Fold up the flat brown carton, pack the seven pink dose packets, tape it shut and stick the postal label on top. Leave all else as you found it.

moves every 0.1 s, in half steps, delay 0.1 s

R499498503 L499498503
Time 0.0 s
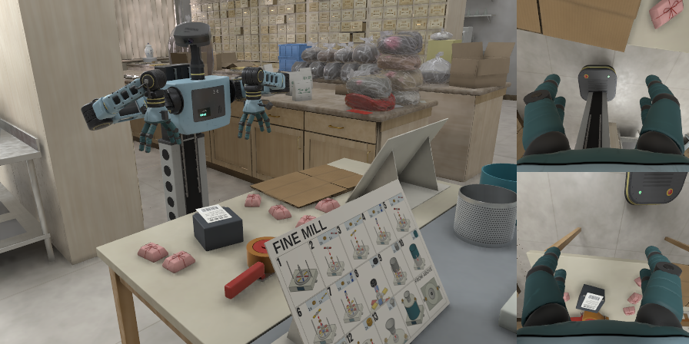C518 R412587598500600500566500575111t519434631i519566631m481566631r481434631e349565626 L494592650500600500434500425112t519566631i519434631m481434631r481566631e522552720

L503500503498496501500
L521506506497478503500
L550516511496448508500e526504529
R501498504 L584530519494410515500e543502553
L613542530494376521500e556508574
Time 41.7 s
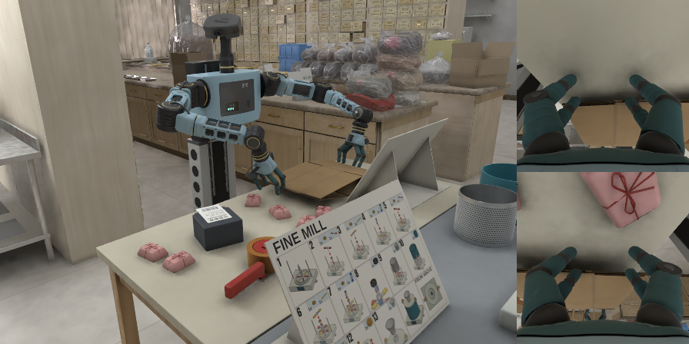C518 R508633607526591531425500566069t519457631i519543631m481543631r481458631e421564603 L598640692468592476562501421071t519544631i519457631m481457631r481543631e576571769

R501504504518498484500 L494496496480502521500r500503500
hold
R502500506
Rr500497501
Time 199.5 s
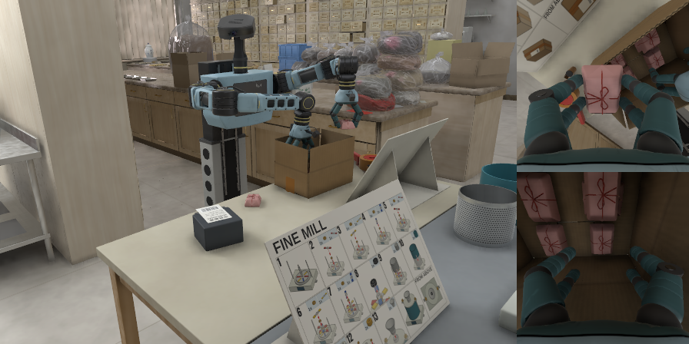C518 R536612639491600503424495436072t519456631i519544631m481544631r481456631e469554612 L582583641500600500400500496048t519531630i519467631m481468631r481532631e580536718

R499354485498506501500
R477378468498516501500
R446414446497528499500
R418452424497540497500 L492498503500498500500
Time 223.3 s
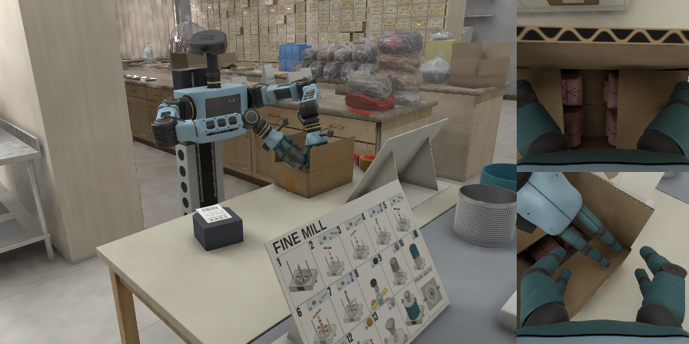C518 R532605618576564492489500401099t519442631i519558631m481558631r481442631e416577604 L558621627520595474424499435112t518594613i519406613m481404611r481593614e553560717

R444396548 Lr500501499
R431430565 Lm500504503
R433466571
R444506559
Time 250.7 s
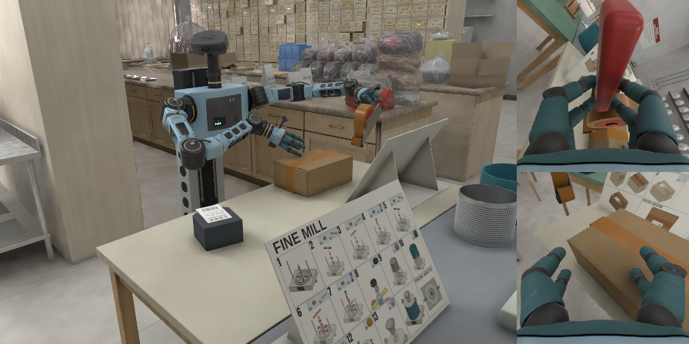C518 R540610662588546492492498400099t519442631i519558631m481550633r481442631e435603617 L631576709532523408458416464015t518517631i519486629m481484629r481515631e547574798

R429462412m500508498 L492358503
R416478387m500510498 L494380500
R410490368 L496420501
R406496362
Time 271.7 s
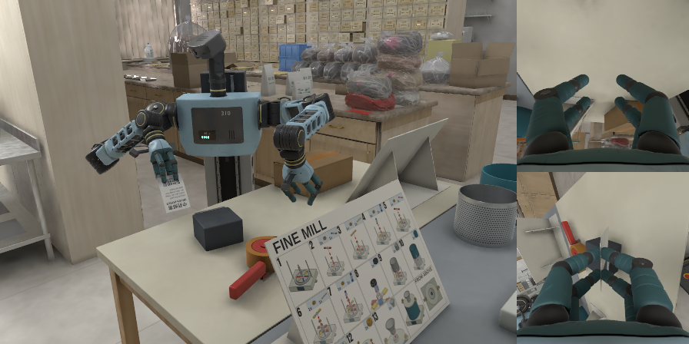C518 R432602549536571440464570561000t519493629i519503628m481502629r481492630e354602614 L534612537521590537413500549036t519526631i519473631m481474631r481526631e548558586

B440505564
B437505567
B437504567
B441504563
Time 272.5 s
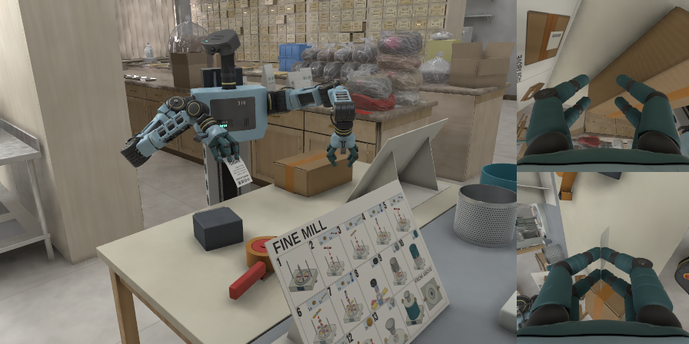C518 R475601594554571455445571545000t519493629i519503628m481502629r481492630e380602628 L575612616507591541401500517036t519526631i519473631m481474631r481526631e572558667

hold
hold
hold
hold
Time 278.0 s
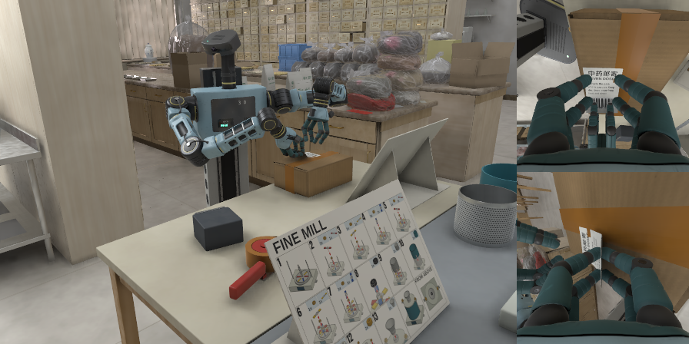C518 R536611644554571545446570454000t519493629i519503629m481502629r481493630e437603628 L554603659480597483565500424030t519523631i519477631m481477631r481523631e590571736

L469526477
L460536469
L461540471
L470538478
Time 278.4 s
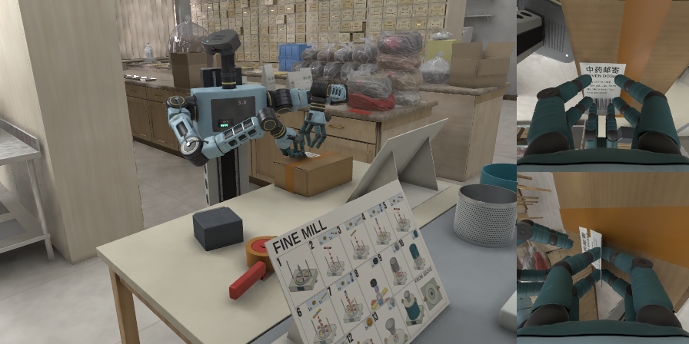C518 R536611644554571545446570454000t519493629i519503629m481502629r481493630e437603628 L550607655480597484565500424030t519523631i519477631m481477631r481523631e591569733

L477536487
Rm500470479r500540462 L485528492
L491522497
hold
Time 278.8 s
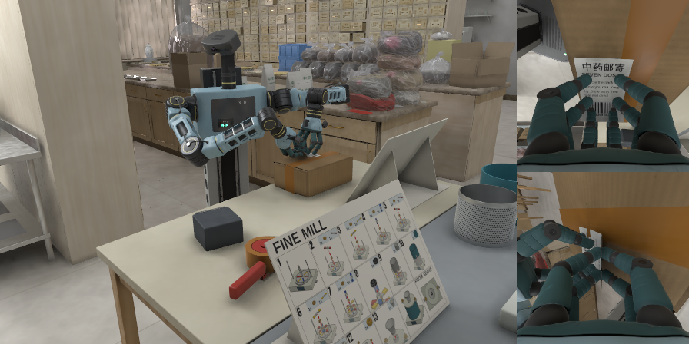C518 R536611644554571545446570454000t519493629i519503629m481503629r481493630e437603628 L546613652480597484565500424030t519523631i519477631m481477631r481523631e592568729

hold
R498500501
L498506501
Lt500501501
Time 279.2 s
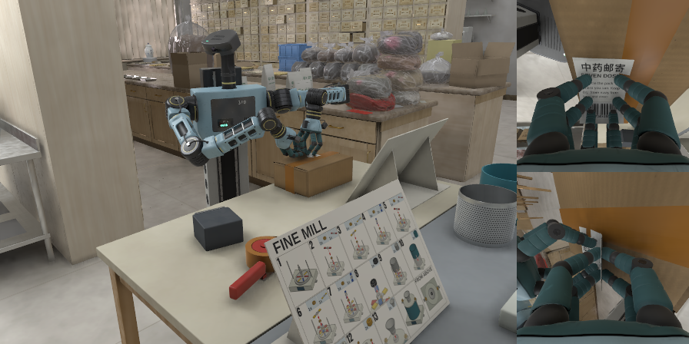C518 R536611644554571545446570454000t519494629i519503629m481503629r481493630e437603628 L546613652481597483565499424029t519522630i519477631m481477631r481523631e592568729

hold
Rt500514492i500485492m500484491r500524484
Rt500501500i500501500m500499500r500499500
Rt500498500i500502500m500502500r500498500 Lt499502502
Rt500496500i500504500m500504500r500496500
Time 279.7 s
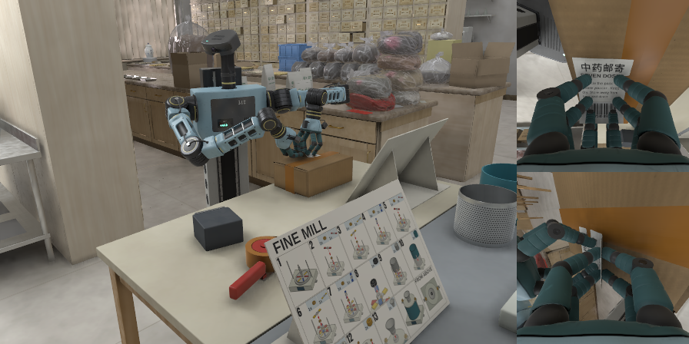C518 R536611644554571545446570454000t519492630i519505629m481503630r481491630e437603628 L546613652481597483565499424029t519522630i519477631m481477631r481523631e592568729

Rt500490500i500511501m500514501r500491500
Rt500488500i500514501m500517501r500490500
Rt500493501i500511502m500517501r500493501 Lt500503501
Ri500506501m500513500
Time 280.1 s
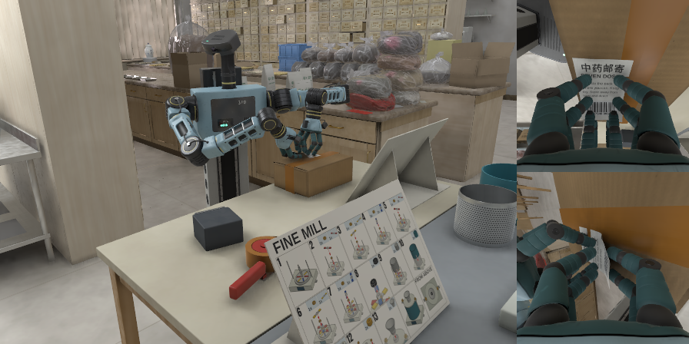C518 R536611644554571545446570454016t519482630i519515630m481516630r481483630e437603628 L546613652481597483565499424029t518522631i519477631m481477631r481523631e592568729

R492498496t500500501m500509500
R484496489
R472492478 Lt501504501
R460488469m500504500
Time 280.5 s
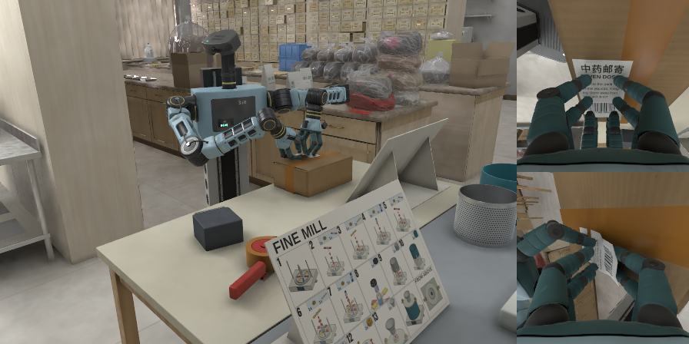C518 R536611643554571545446571454021t519481631i519519631m481523631r481481631e437603628 L546613652481597483565499424028t518522631i519477631m481477631r481523631e592568729

R451480461m500502500 L496506499
R444470453m500496500 L496506499t501504501
R433460444m500494500 L489506493t501504501
R419450432 L483506487
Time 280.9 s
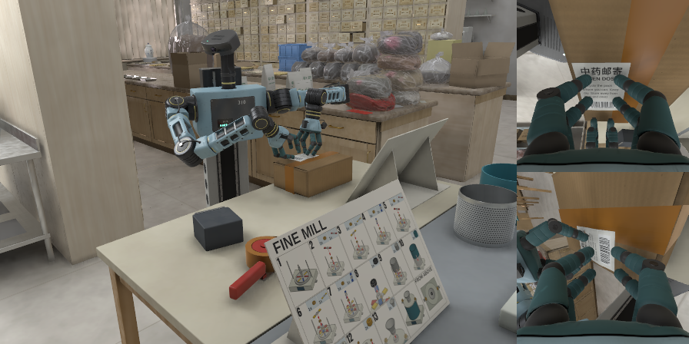C518 R528608637554571545446571454021t519481631i519519631m481524631r481481631e432603625 L546613652481597483565499424029t519522631i519477631m481477631r481523631e592568729

R409444423 L472504478
R403440418m500498500 L460506469t500504502
R409442423 L455506464t499504502
R419446434 L451506461
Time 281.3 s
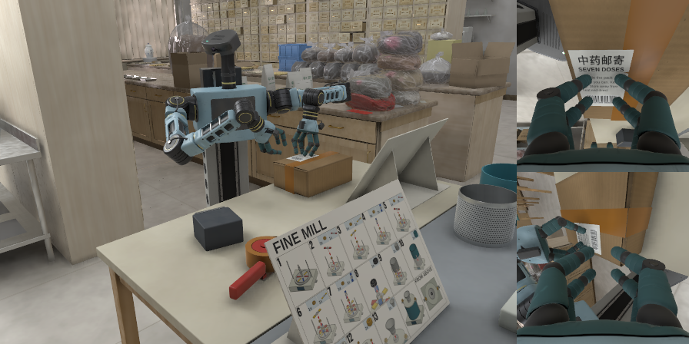C518 R514599625554571545446571454021t519481631i519519631m481520631r481481631e423599621 L542613648482597483565499424030t520523631i519477631m481477631r481523631e592565724

R433454444e473478488 L451506461
R442460452 L454506463
R453468461 L463506472t499503501
R462474468 L479506486
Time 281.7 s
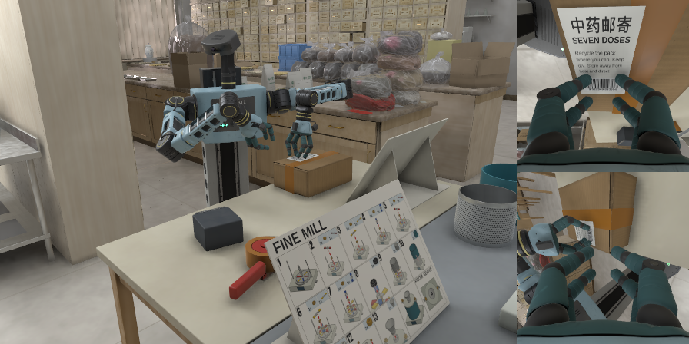C518 R503592616554571545446571454021t519481631i519519631m481519631r481481631e417596619 L535613643482597483565499424031t519524632i519477631m481477631r481523631e591561714

R472480480 L501506504t498502500
R484488489 L523506524
R492494494 L542506539
L554504549
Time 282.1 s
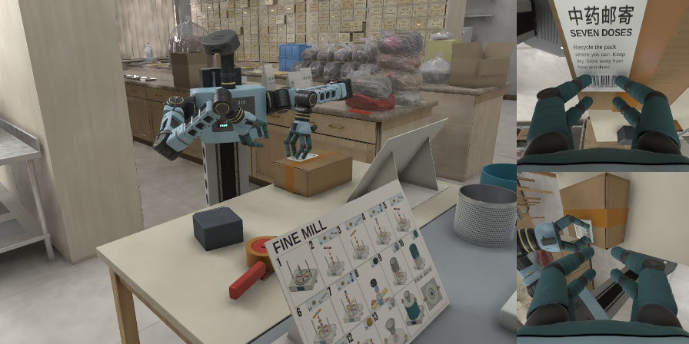C518 R499589612554571545446571454021t519481631i519519631m481519631r481481631e415593618 L535613643481597483565499424031t517525631i519477631m481477631r481523631e591561713

L560502554t500500501
L560500554t501500501
R499500503 L554488549
L544474542t501500500
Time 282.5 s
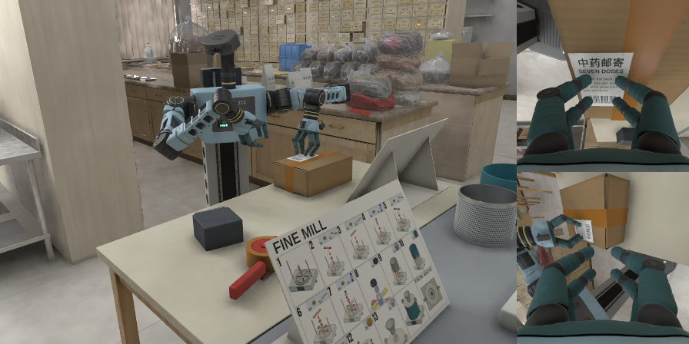C518 R499589612554571545446570454021t519481631i519519631m481519631r481481631e414593618 L545613651480596482565499424031t517524632i519477631m481477631r481523631e592567726

L533460531t502500500
L522450522t501499499
L511456513
hold
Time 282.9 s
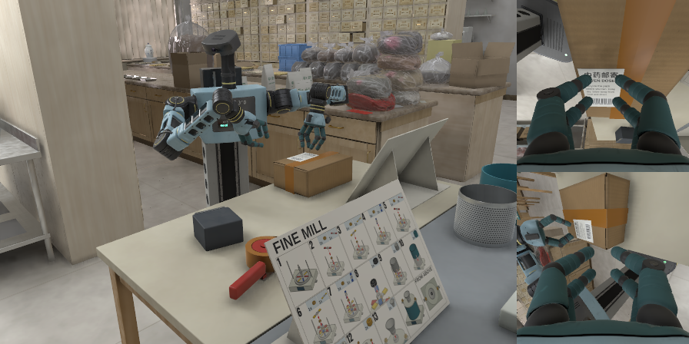C518 R499589612554571545446570454021t519481631i519519631m481519631r481481631e414593618 L550607656480596483565500424031t518524631i519477631m481477631r481523631e591570733

Lt500499500
L499496503
hold
hold
R493484504t500488500i500513500m500512500r500487500e494486496 L499468511t500512500i500488500m500488500r500512500
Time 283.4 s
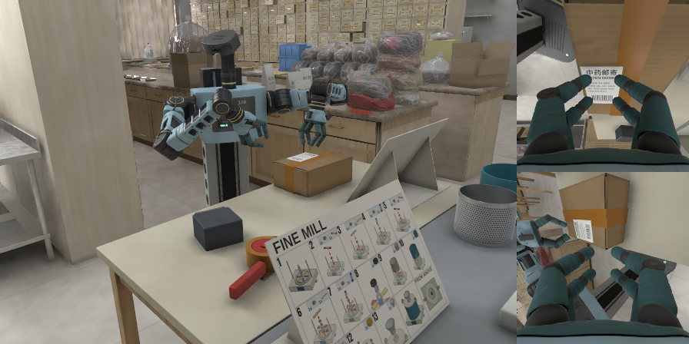C518 R499589612554571545446570454021t519481631i519519631m481519631r481481631e414593618 L551605656480597483565500424030t518523631i519477631m481477631r481523631e591570733

R487470506t500476500i500524500m500524500r500476500e487474492 L500434519t500520500i500480500m500480500r500520500
R480454509r500477500e484468490 L502404525i500481500
R476448510 L501390529
R477446512m500507500 L500384532
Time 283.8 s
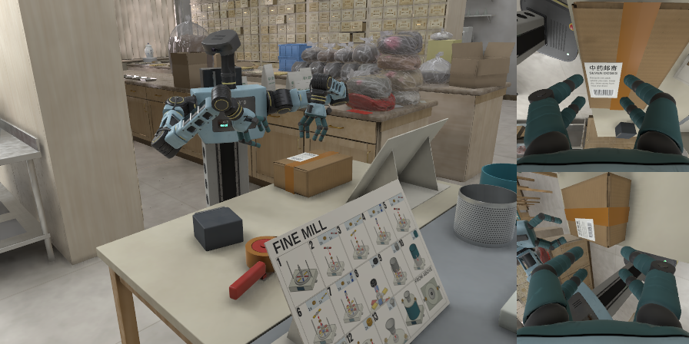C518 R498585613554571545446570454057t519462631i519536631m481536631r481464632e413590617 L551597658480597483565500424060t518539631i519463631m481462632r481537631e591569734

R478448511i500503500e489466493 L500386532
R480452511e487466494 L501398529
R482460508e485468494 L499416523
R487474506e491480497 L497444518
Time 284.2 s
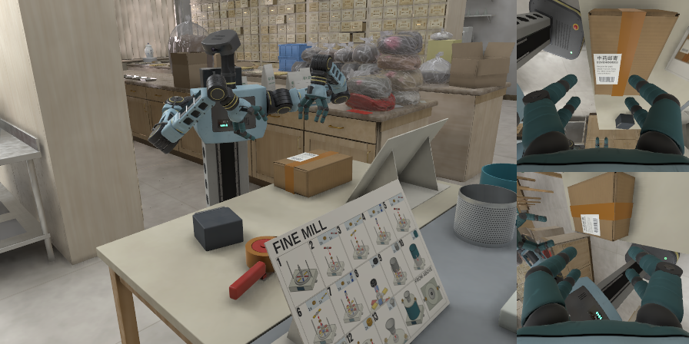C518 R495577614554571545446570454068t519457631i519542631m481543631r481457631e411585616 L552579663480597483565500424069t518543631i519457631m481457631r481542631e591565732

Re495486497
hold
hold
hold
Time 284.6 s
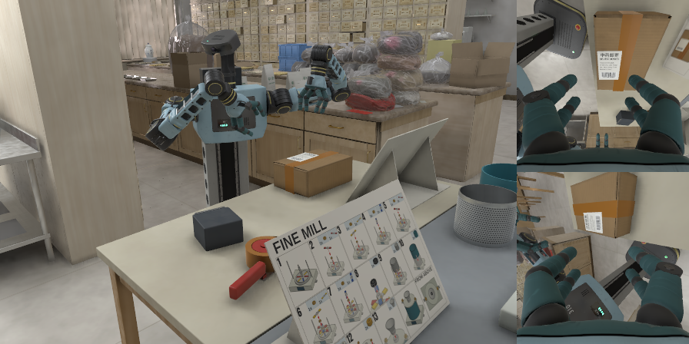C518 R493574615554571545446570454069t519457631i519543631m481543631r481457631e410582616 L552572665480597483565500424069t518543631i519457631m481457631r481542631e591562730

hold
hold
hold
hold
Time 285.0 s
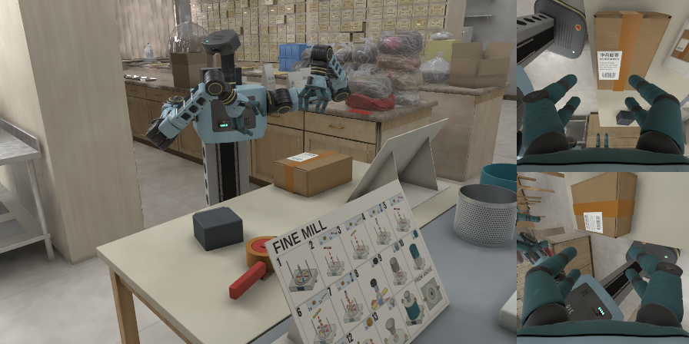C518 R493574615554571545446570454069t519457631i519543631m481543631r481457631e409582616 L552572665480597483565500424069t518543631i519457631m481457631r481542631e591562730

hold
hold
hold
hold
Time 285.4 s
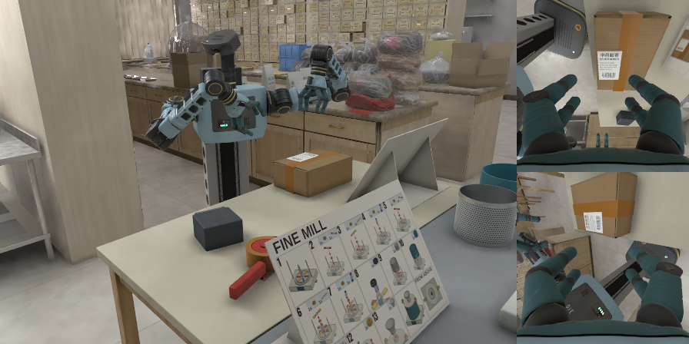C518 R493574615554571545446570454069t519457631i519543631m481543631r481457631e409582616 L552572665480597483565500424069t518543631i519457631m481457631r481542631e591562730

done
